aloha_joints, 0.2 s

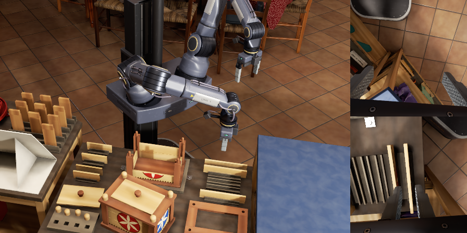R joints 8 60 42 86 -60 69 15, 511 -57 137, -1 0 -100, -66 75 0, 21. L joints -6 0 -1 120 -22 63 16, 332 240 282, 0 0 -100, 0 100 0, 110. Torso joints 478. Base. Camera 1396 -1118 1350, -59 52 -62, 63 77 4
[-0.105, 0.008, -0.016, 2.095, -0.390, 1.103, 0.278, 1.00, 0.141, 1.044, 0.735, 1.505, -1.054, 1.206, 0.259, 0.19, 0.478, 0.000, 0.000, 0.000]

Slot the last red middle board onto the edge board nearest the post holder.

[-0.105, 0.007, -0.016, 2.095, -0.389, 1.103, 0.277, 1.00, 0.115, 1.113, 0.708, 1.445, -1.086, 1.179, 0.258, 0.19, 0.478, 0.000, 0.000, 0.000]
